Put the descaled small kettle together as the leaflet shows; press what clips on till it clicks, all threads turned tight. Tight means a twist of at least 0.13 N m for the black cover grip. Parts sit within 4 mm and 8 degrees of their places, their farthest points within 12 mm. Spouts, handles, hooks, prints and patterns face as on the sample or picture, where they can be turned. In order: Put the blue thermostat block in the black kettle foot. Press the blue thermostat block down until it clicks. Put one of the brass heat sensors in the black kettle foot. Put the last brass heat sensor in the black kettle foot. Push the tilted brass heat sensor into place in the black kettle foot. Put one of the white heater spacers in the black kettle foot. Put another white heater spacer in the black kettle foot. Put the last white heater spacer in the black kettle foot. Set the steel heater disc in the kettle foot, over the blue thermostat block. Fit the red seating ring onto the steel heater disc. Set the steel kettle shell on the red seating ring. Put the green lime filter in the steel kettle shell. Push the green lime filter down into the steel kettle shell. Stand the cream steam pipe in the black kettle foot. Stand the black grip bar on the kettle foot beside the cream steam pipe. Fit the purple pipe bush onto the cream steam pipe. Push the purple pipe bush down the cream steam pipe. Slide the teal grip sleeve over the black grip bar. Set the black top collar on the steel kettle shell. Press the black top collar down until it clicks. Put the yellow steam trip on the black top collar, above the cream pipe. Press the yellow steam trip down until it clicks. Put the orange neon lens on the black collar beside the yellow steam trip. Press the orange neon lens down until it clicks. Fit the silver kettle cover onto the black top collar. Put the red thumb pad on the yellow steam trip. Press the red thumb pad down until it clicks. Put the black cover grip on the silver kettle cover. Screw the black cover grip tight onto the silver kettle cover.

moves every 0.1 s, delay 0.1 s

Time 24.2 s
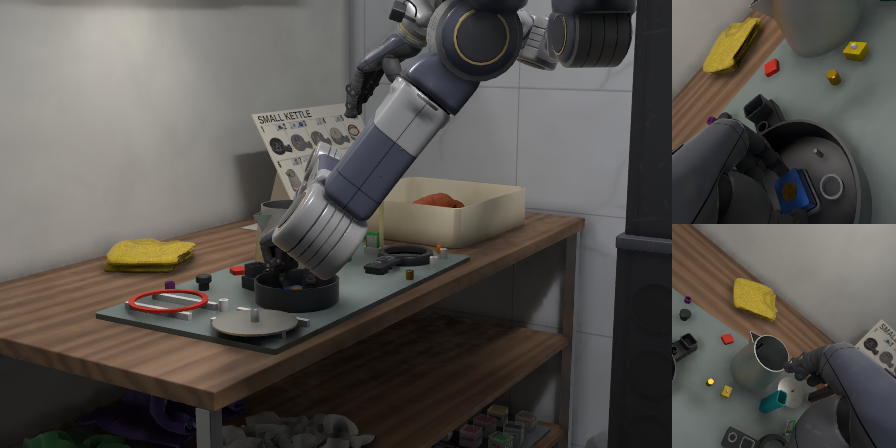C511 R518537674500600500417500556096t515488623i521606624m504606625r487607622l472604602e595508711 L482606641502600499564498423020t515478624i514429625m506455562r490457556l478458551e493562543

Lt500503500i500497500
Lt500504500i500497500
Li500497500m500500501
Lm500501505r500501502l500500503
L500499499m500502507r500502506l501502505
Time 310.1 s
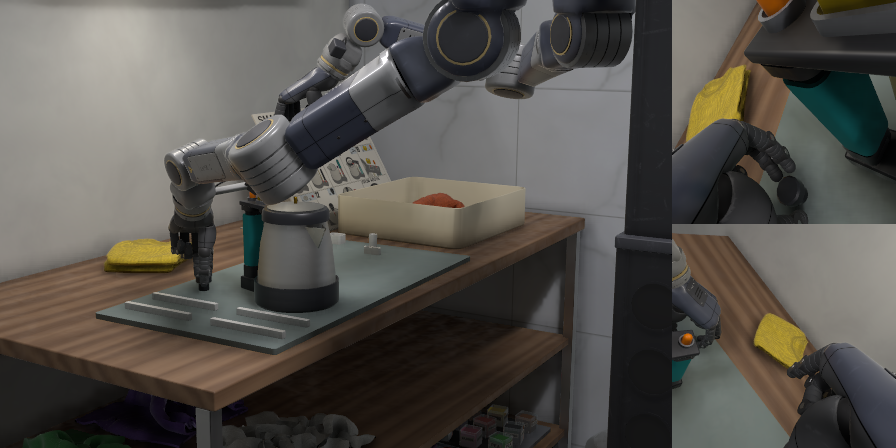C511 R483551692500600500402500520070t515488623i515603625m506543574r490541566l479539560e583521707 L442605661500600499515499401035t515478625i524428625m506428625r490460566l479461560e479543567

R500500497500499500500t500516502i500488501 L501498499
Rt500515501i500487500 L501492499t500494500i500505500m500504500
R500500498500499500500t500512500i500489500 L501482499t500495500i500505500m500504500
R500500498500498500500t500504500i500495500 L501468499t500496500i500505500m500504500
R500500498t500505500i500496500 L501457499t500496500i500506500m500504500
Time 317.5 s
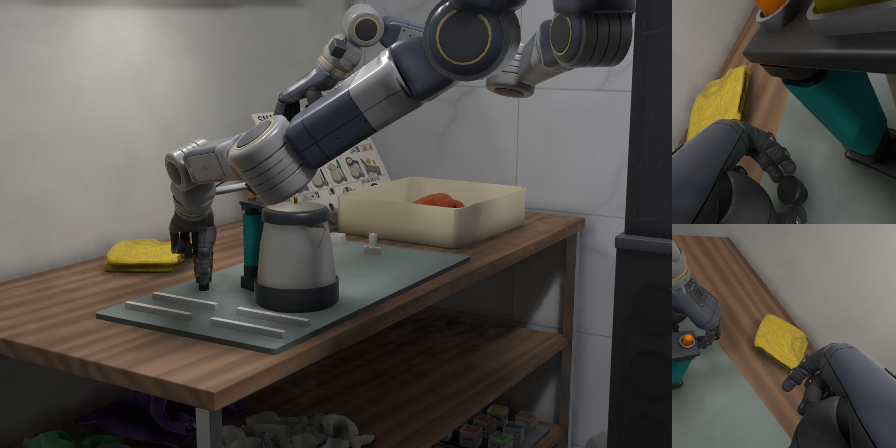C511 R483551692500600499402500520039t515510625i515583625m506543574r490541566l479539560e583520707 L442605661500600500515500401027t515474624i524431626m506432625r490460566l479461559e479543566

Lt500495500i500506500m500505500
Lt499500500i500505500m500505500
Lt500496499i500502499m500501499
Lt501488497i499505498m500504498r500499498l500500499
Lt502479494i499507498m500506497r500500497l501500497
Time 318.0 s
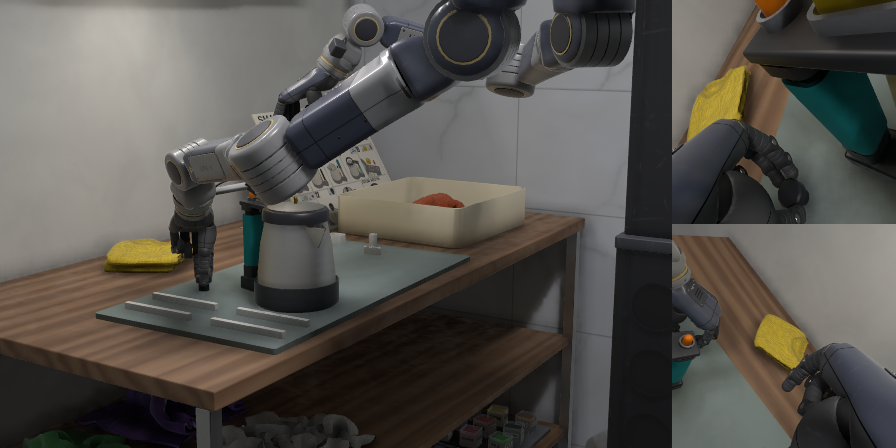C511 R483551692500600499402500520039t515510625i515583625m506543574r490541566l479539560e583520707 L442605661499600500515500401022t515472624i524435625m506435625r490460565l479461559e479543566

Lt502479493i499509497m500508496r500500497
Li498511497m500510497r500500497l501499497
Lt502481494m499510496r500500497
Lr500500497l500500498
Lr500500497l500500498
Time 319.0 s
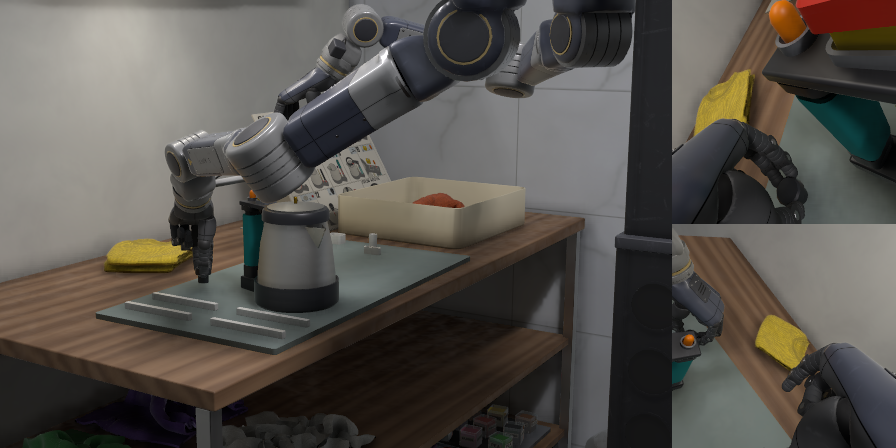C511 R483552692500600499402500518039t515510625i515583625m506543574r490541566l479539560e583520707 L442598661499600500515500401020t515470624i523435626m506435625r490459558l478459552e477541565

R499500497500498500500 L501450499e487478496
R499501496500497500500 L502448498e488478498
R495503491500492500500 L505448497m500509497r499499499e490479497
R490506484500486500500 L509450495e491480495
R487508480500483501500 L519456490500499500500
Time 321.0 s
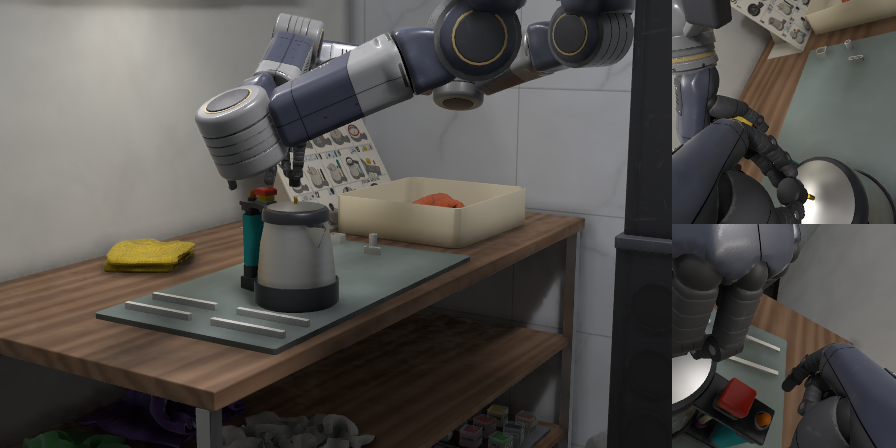C511 R463564665500600501423501436039t515510625i515583625m506543574r490541566l479539560e556524694 L483557640500600500521500402020t515470624i523435626m506435625r490458556l478458550e471531543

R501500500
hold
R501500500
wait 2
R501504500t500503500i500496500 L502501500501500500500
R501510500t500504500i500495500 L502504500502500500500
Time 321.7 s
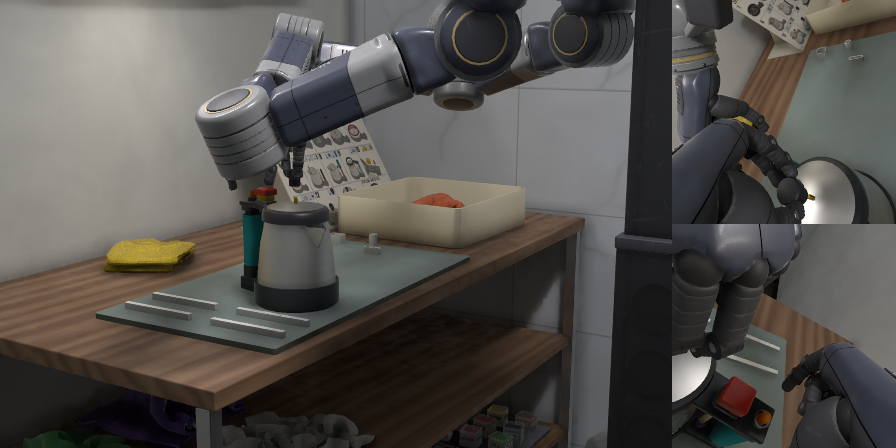C511 R463565665500600501423501436039t515510625i515583625m506543574r490541566l479539560e556525694 L482557640500600500521500402020t515470624i523435626m506435625r490458556l478458550e471531543

R502513499t500504500i500495500 L501507499502500500500
R502514499t500504500i500497500 L501508499t501481494r500499500
R501513500t500504500 L501508500
R501510500i500495499 L502508500
R501506500i500499500 L501508500
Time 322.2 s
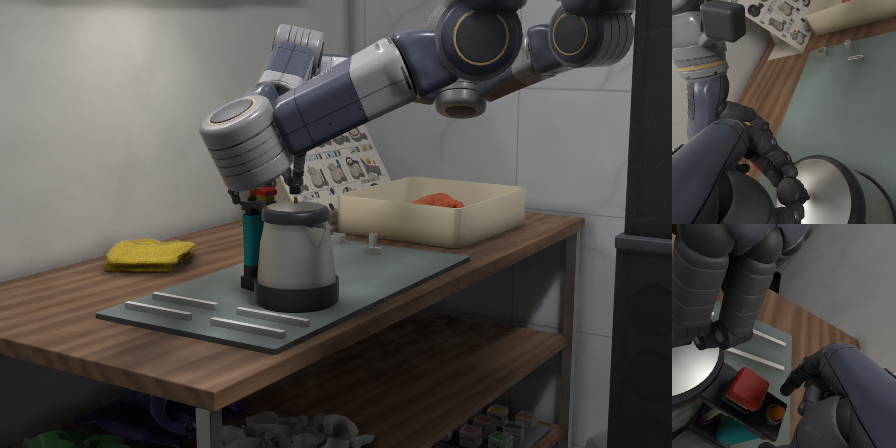C511 R463572665500600501423501436030t515516625i515577625m506543574r490541566l479539560e557529693 L483561641500600502521502402020t515470624i523435626m506435625r490457556l478458550e473535541

L501506500
L501503499
R502499499 L501501499
hold
hold
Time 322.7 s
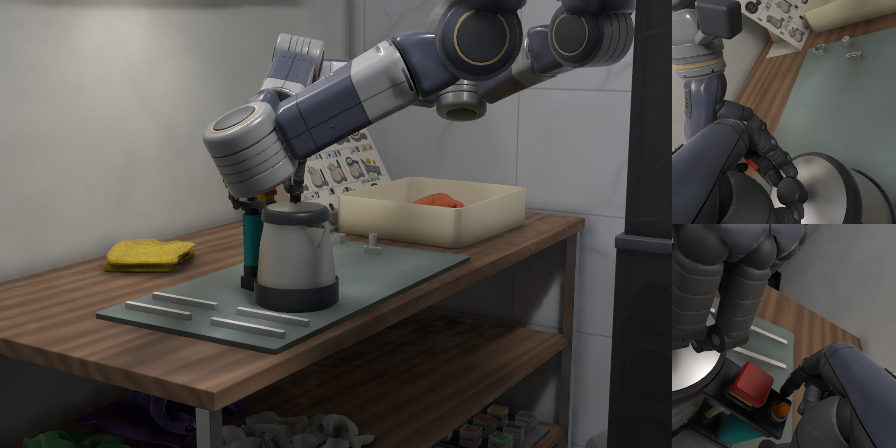C511 R463573665500600501423501436028t515517625i515577625m506543574r490541566l479539560e557529693 L483563641500600502521502402020t515470624i523435626m506435625r490457556l478458550e473536541

hold
hold
R501498499
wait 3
Rt500505500i500495500
hold
Rt500505500i500495500
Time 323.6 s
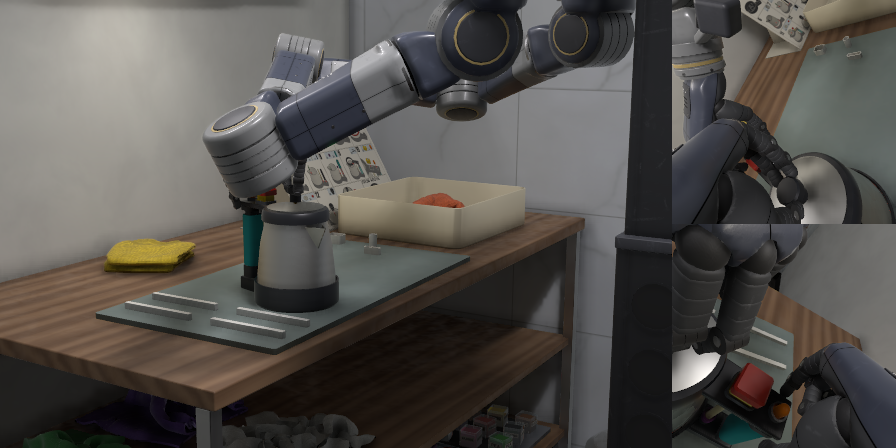C511 R463573665500600501423501436025t515519625i515574626m506543574r490541566l479539560e557529693 L483563641500600502521502402020t515470624i523435626m506435625r490457556l478458550e473536541

Rt500505500i500499500
Rt500503499i500496499
Rt501510498i501489498m500500498r500500498l500500498
Rt501517496i502481496m500500497r500500497l500500497
Rt501520495i502479495m500500497
R501499499t501521495m500500497r500500497l501500497 L501500499500510501500e495487495
Ri503480494m500500497r500500497 L501501499500528501500e488467490
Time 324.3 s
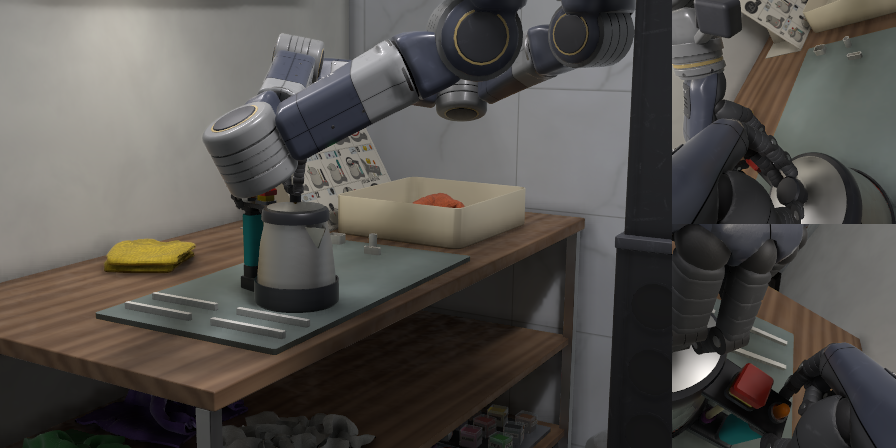C511 R463573665500600501423501436020t515522624i515571625m506544571r490541563l479539557e557529693 L483563641500600502519502402020t515470624i523435626m506435625r490457556l478458550e472534540

Rm500500497l501501498 L501501499500540501500e486460494
Rm500500497r500500497l500500498 L500501499500543501500
L500501500500544501500e497497518
Rm500500497r500501497l500500498 L501501500501539500500
L501501500501529500500
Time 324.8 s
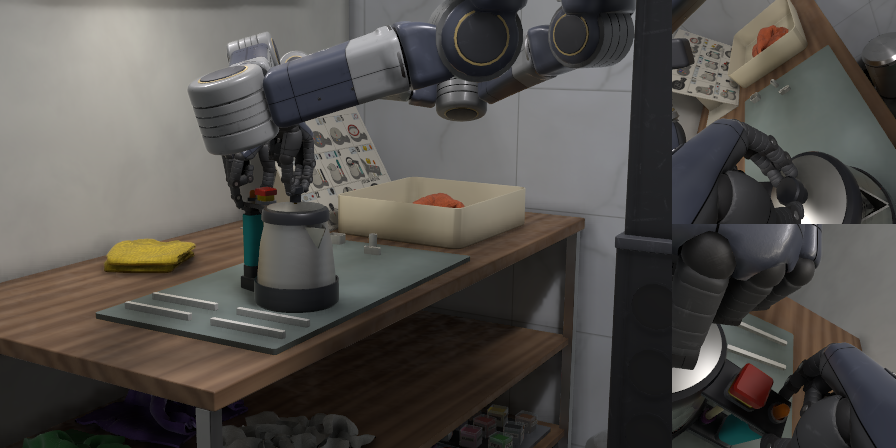C511 R463573665500600501423501436020t515522625i516571625m506544566r490540559l479539553e557529693 L482563641499600502448502415020t515470624i523435626m506435625r490457556l478458550e468524544

L501501500500521500500
Rt502521494m500501498r499501498l500501499 L501501500500519501500e499498516
L501501500500519501500
L501501500500519501500
Rr500501499l500501499 L501501500500527501500
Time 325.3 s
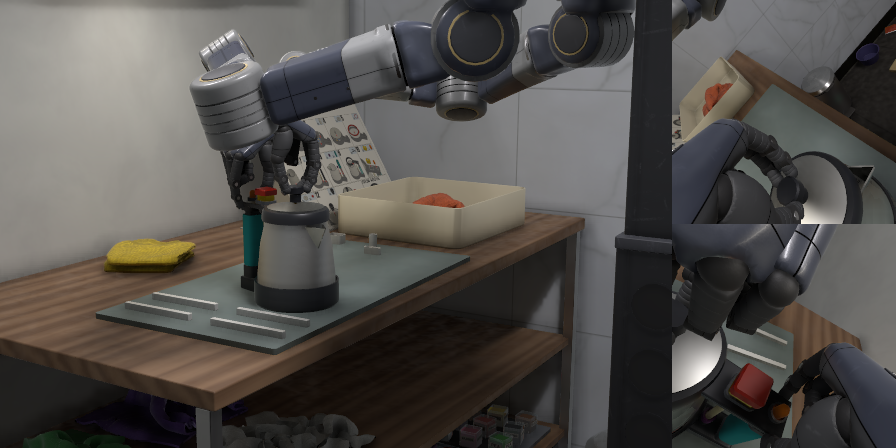C511 R463573665500600501423501436020t515522624i516571625m506545563r490542556l479540552e557529693 L482563641500600503419502441020t515470624i523435626m506435625r490457556l478458550e468523552

L501502500500541501500e502488543
L501502500500552502500
L501501501500555502500
L502501501499543501500e512485545
L502501500499521501500
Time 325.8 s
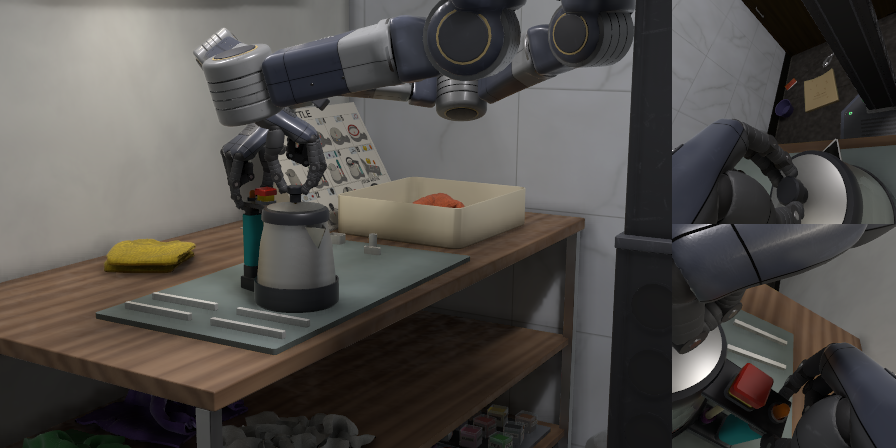C511 R463573665500600501423501436020t515523624i516571625m506545563r490543556l478541551e557529693 L482563641501600503402500519020t515470624i523435626m506435625r490457556l478458550e471516576

L502501499500506501500
hold
hold
Lt501491497i499506498m500505498
Lt501500500i500501500m500501500
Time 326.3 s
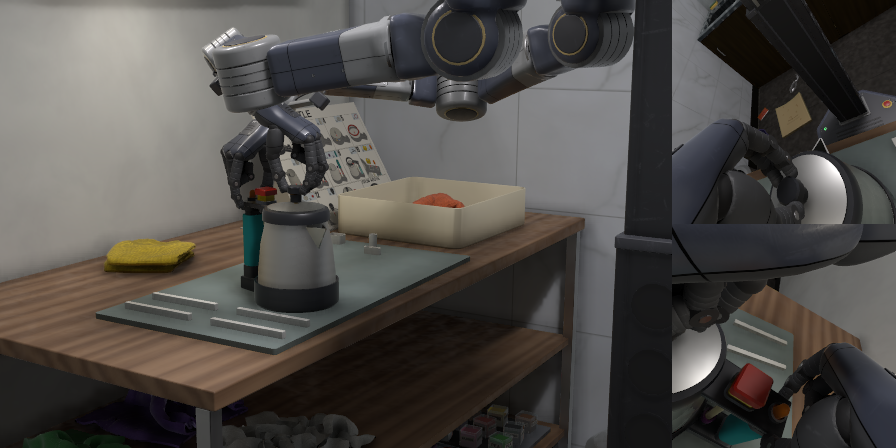C511 R463573665500600501423501436020t515523624i516571625m506545563r490543556l478541551e557529693 L482563641501600503405500530020t515471624i523435626m506435625r490457556l478458550e472515577

L501501499t500501500i500498500m500498500
L501501499500500500500t500502500i500497500m500497500
Lt500503500i500496500m500496500
Lt500505500i500495500m500495500r500501502l500501501
Lm500497500r500500504l501502505
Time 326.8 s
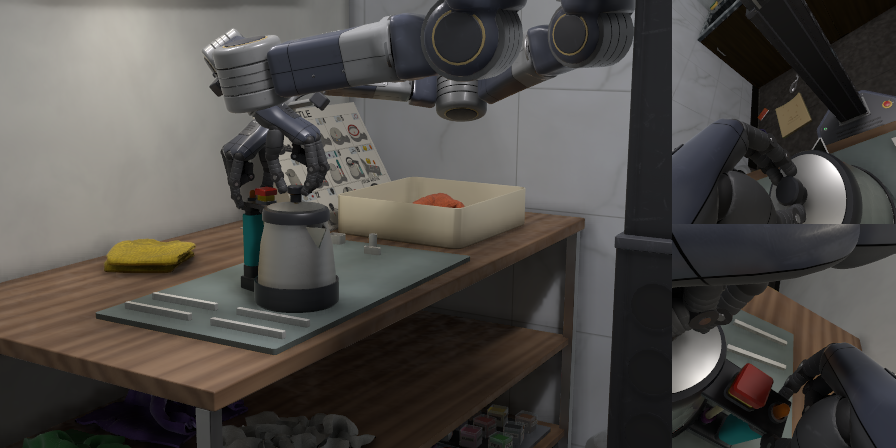C511 R463573665500600500423501436020t515523624i516571625m506545563r490543556l478541551e557529693 L482564641501600503405500530028t515474624i524431626m506431625r490457556l478458551e472515577

Lt500502500i500498500r500501504l500501504
Lm501500500r500501503l501502504
Lr500503504l501501504
L501499499r500501505l501501504
L501498499498500500500r500501503
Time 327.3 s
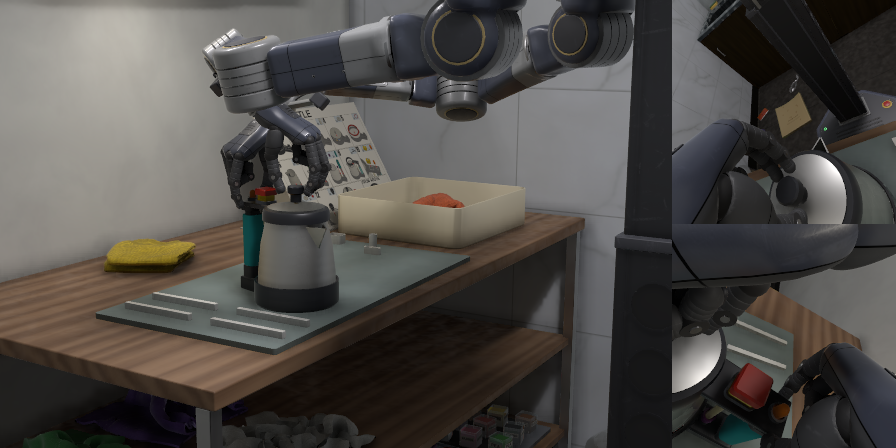C511 R463573665500600501423501436020t515523624i516571625m506545563r490543556l478541551e557529693 L482564641501600503405500530033t515477624i524428626m506429625r490460563l479461557e472515577

L501498499498488500500r500500502l500500502
L501499499499466500500
L500500497500450500500r500500501e488515453
L500500497500445500500
L501500498500445499500e495512448
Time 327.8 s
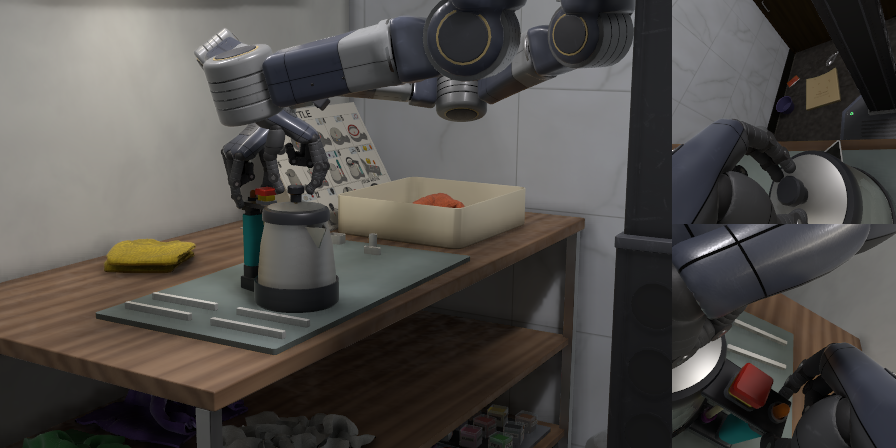C511 R463573665500600500423501436020t515523624i516571625m506545563r490543556l478541551e557529693 L482564641500600501403500476033t515477624i524428626m507429625r490460566l478461560e468521560

L502500499501445499500
L502500499500448500500
L502500499500452500500e501497467
L502500500500455500500
L503500500500458499500e501497488
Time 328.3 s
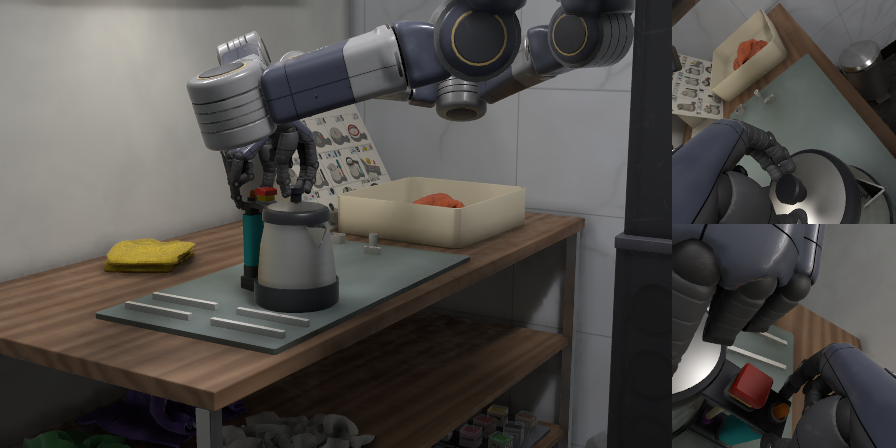C511 R463573665500600501423501436020t515523624i516571625m506545563r490543556l478541551e557529693 L482564640499600500465500406033t515477624i524428626m507429625r490460566l478461560e468521539

L503500500500459499500
L502500500500459500500
L501499500500458500500
L501499500500456500500
L501500501500452500500e499503539
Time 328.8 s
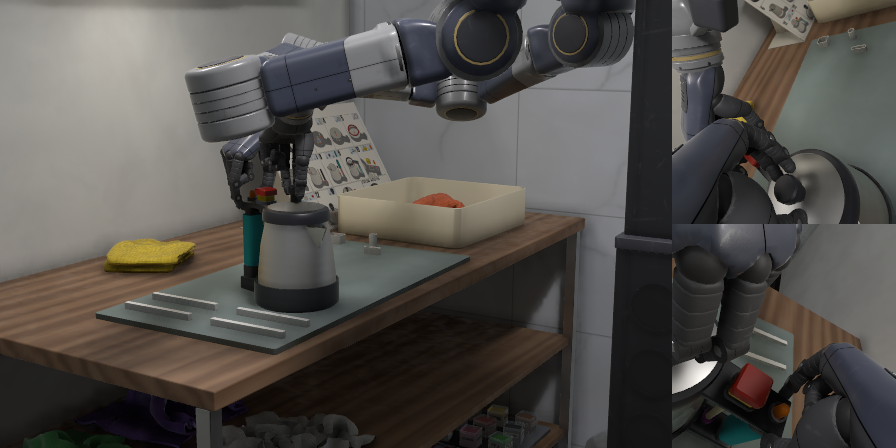C511 R463573665500600501423501436020t515523624i516571625m506545563r490543556l478541551e557529693 L483564640501600500541499409033t515477624i524428626m507429625r490460566l478461560e467522544

L501500501500447500500
L501499501499445500500e506504558
L501499500499446500500e510500558
L502499500499463501500
L502500499
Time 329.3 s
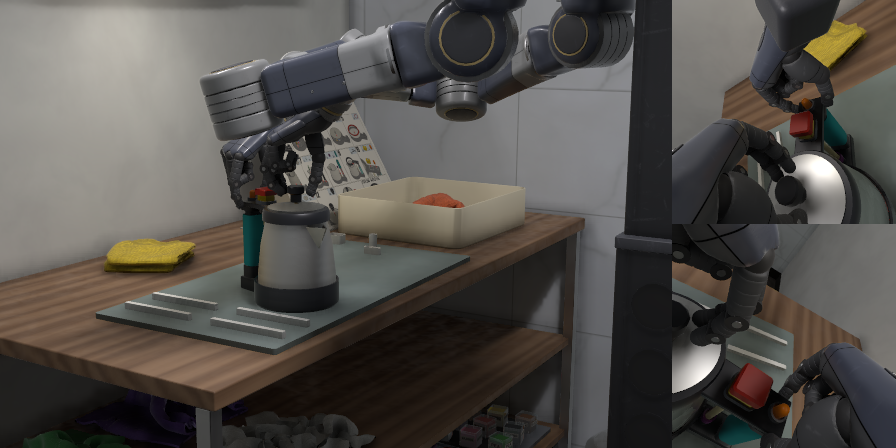C511 R463573665500600500423501436020t515523624i516571625m506545563r490543556l478541551e557529693 L483564641501600501598500481033t515477624i524428626m507429625r490460566l478461560e471523570

L501500498499497500500
Rt503521495
Lt500498500i500503500m500503500e499496500
L501500499t500495500i500506500m500505500
L500500499i500506500m500505500e498492499
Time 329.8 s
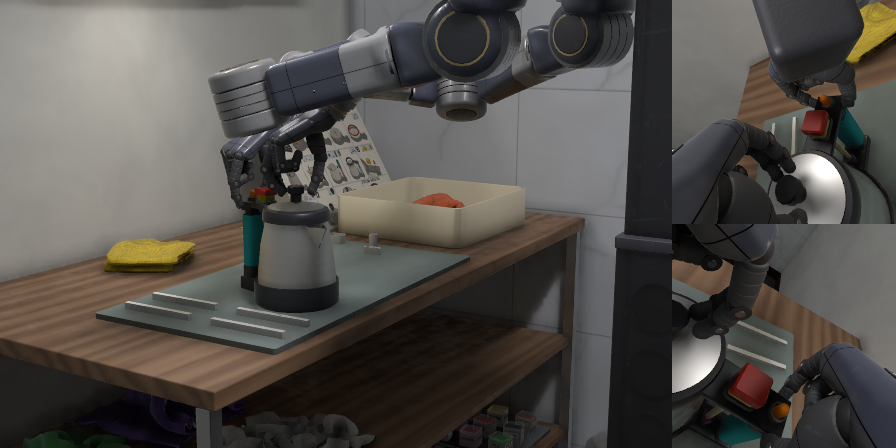C511 R463573665500600501423501436020t516522624i516571625m506545563r490543556l478541551e557529693 L483564641500600500599500487031t515476624i524430626m507431625r490460566l478461560e471522571

Lt500496500i500506500m500505500e498493499
Lt500496500i500501500m500505500
Lt500499500i500502500m500501500
Lt500491498i499506498m499504498r500500499l500500499
Lt501484495i499509497m499507496r500500497l501500497
Lt501483495i499509497m500508497
Lt502482495i499510497m500508497r500500497l501499497
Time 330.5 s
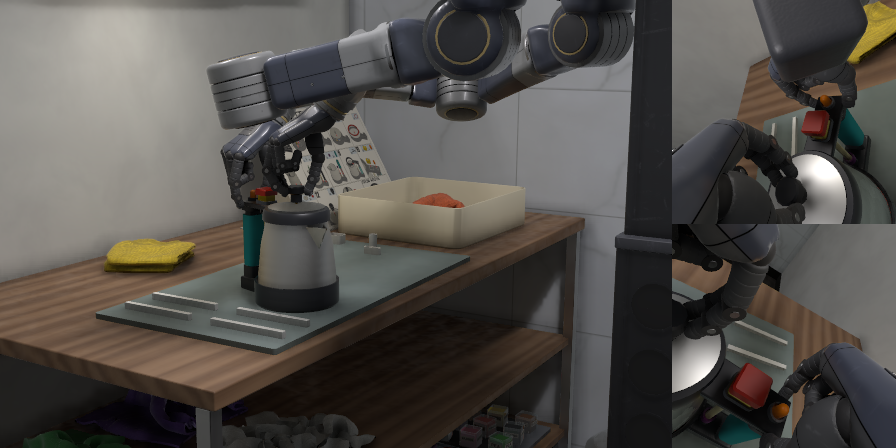C511 R463573665500600501423501436020t516522624i516571625m506545563r490543556l478541551e557529693 L483564641500600500599500487021t515471624i524436625m506436625r490460563l479461557e470520570

L501499499500501500500r500500497l501499497
L501499499500519500500m500509497e493490482
L501500499500541500500t502482494i498511497r500500497l500500498
L500500497500552500500t502481494l500500498
L500501497501554500500r500499497l500500498
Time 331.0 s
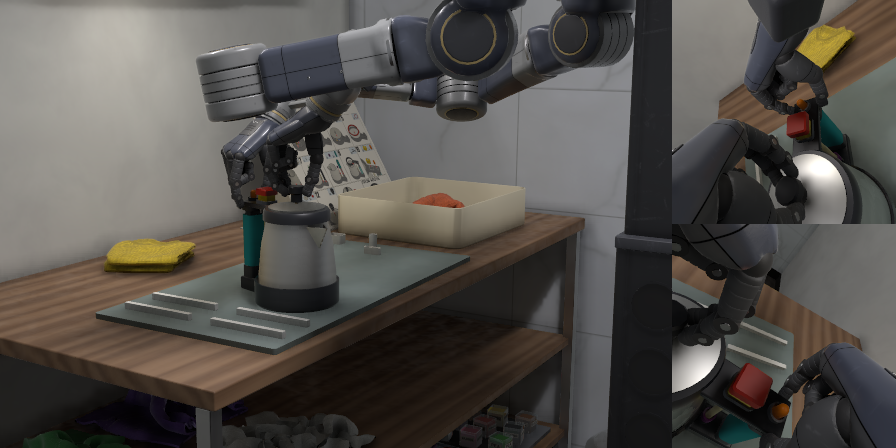C511 R463573665500600501423501436020t516522624i516571625m506545563r490543556l478541551e557529693 L483564641500600499580499441020t516471624i524436625m507436625r490460559l479460554e467517556

L501501498501552500500l500499498e499495451
L502501498500550500500e498470464
L501501499500540500500r500499499l500499499e498462479
L500501499501524499500e499472489
Re499498500 L501500499501515499500e500485496
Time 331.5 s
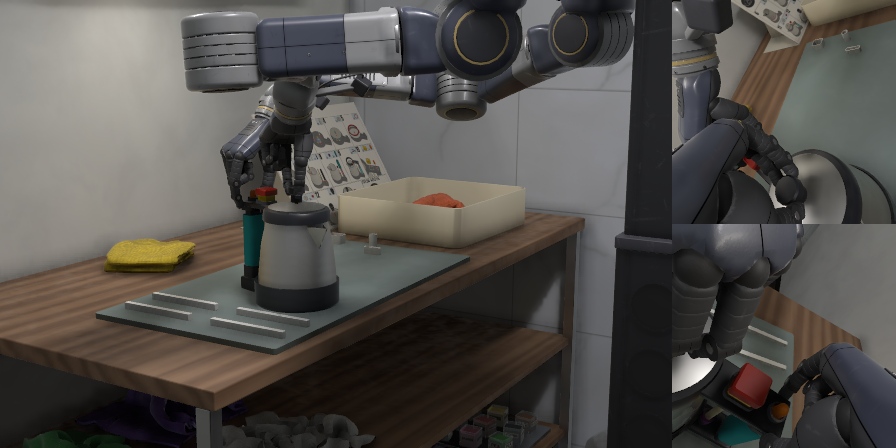C511 R463573665500600501423501436020t516522624i516571625m506545563r490543556l478541551e557529693 L483564641499600500515500401020t516471624i524436626m507436625r490459557l478459552e466505539

Re499496500 L501500498500512499500r499499499l500499499e500491499
L500501499500511500500e500492500
L501501499500511500500
L501500499500511500500
L501500499500511500500
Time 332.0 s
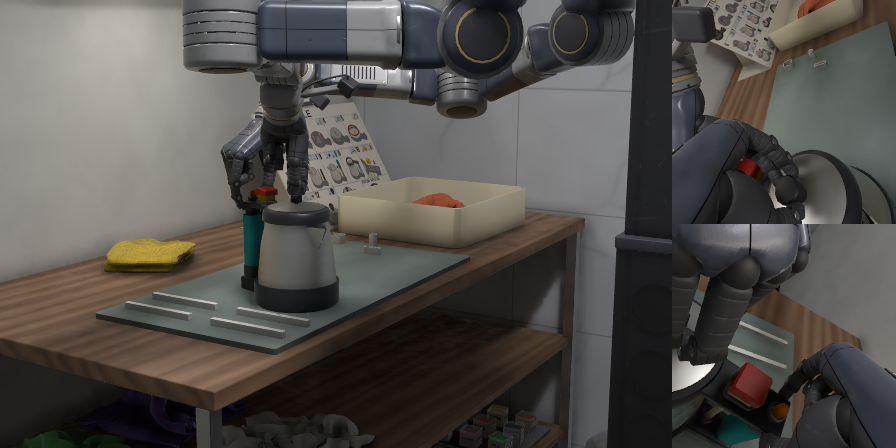C511 R463573665500600501423501436020t516522624i516571625m506545563r490543556l478541551e557528693 L482564641500600501493501400020t516471624i525436626m507436625r489458556l478458551e466503538

L501500499499511500500
L501500499499512500500e499507503
Re498501499 L501500499500522500500
L501500499500533500500
L500501500500539500500
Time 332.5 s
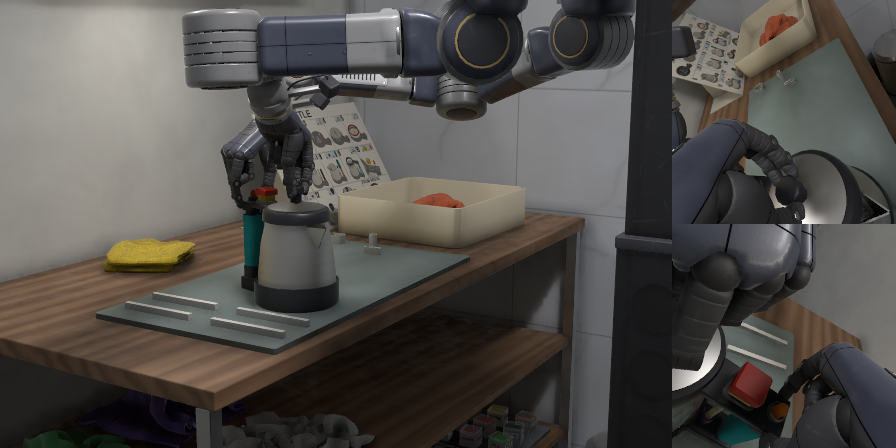C511 R463572665500600501423501436020t517522624i516571625m506545563r490543556l478541551e557528693 L482564640500600500457500410020t515471624i524436626m507436625r489458556l478458551e466509541

L501501500500546500500
L501500500500553501500e501509547
L501501500501555501500
L501501500500555500500e508494558
L501500500500555501500
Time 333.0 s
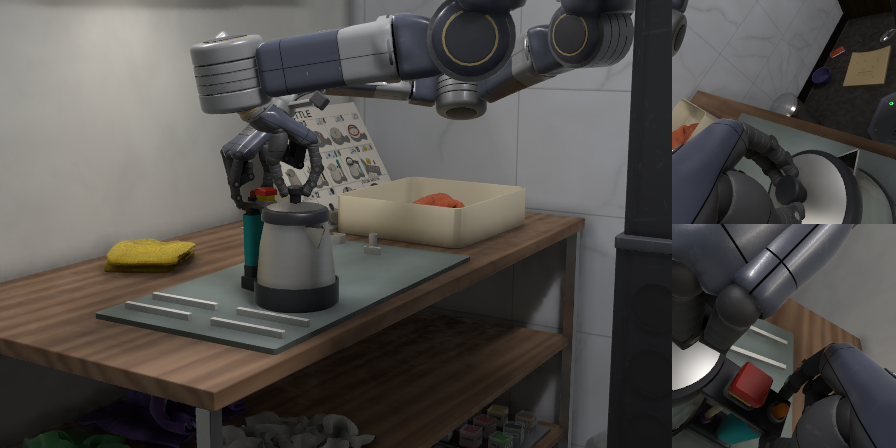C511 R463573665500600501423501436020t517522624i516571625m506545563r490543556l478541551e557528693 L482564641501600501401501483020t515471624i524436626m507436625r489458556l478458551e467513564

Rt500521495 L501500500500550501500
L501500500500530501500
L501500499
L500500498499502501500e502495505
hold
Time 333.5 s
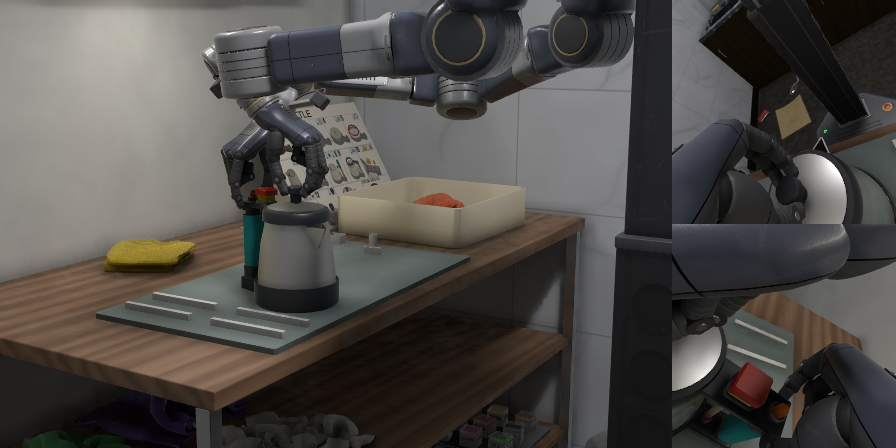C511 R463573665500600501423501436020t516522624i516571625m506545563r490543556l478541551e557528693 L482564641501600501405501530020t516471624i524436626m507436625r489458556l478458551e471511578

hold
Lt501487496i498508497m499507497r500499500
Lt500496499i499502499m500502499r500499500
Lt500501500i500499500m500499500r500501500
Lt500502500i500498500m501498500r500501500
Lt500503500i500497500m500497500
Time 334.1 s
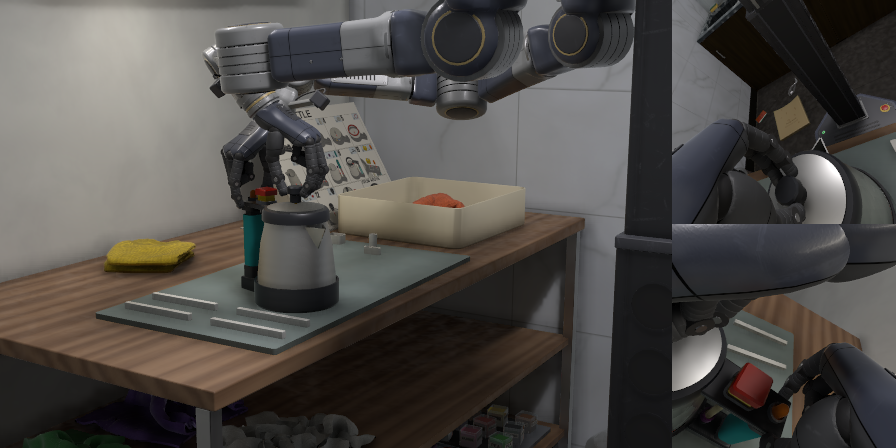C511 R463573665500600501423501436020t516522624i516571625m506545563r490543556l478541551e557528693 L482564641501600501405501530024t515473624i524434626m507434625r490458556l478458551e471510578

Lt500504500i500495500m500495500l500500501
Lt500504500i500495500m500495500r500502503l500501501
Li500497500r500501506l501502505
L501499499500495500500t500501500m500499500r500501505l501503505
L501499499500475500500l501501505
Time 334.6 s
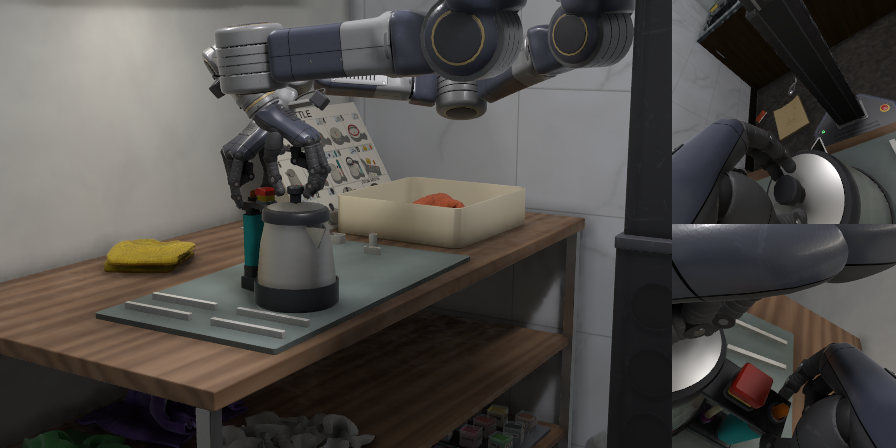C511 R463573665500600501423501436020t516522625i516571625m506545563r490543556l478541551e557528693 L482565641501600501404501527034t515477624i524429625m507428625r490460561l478460555e471511578

R500499499 L501499499500455500500r500500502l501501504e487509456
L501498497500446500500r500500502l500500502
R500499498 L501498497500445500500r500500502l500500502e491505445
L501498499501445500500r500500502
L502499500501446500500r500500502e499494452
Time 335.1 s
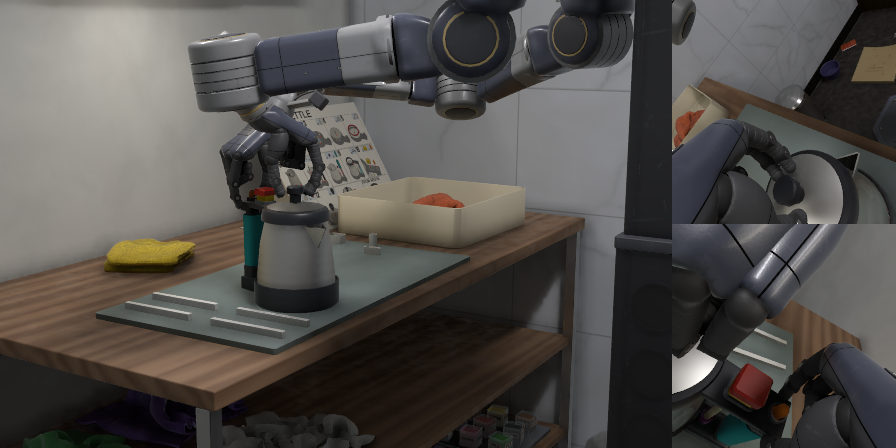C511 R462573665500600501423501436020t515522624i516570625m506545563r490543556l478541551e557529693 L482564640500600500422500438034t515477624i524429625m507429625r490460564l478461559e466514550

R501499500 L503499500501452500500e500482465
L502499499500458500500e499468478
L502499499500461500500
L502499500500464499500
L502499500500467499500e501477504
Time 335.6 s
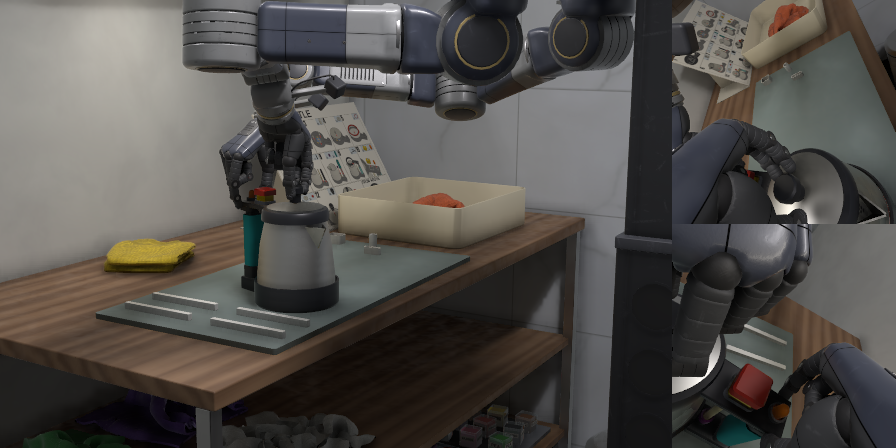C511 R462573665500600501423501436020t515522625i516571625m506545563r490543556l478541551e557529693 L482564640499600500490500400034t515477624i524429625m507429625r490460566l478461559e466498539

L503500500500468500500e499493506
L502500500500466500500
L501499500500464500500
L501498501500462500500e498500525
Rt503521494 L502499501500456500500
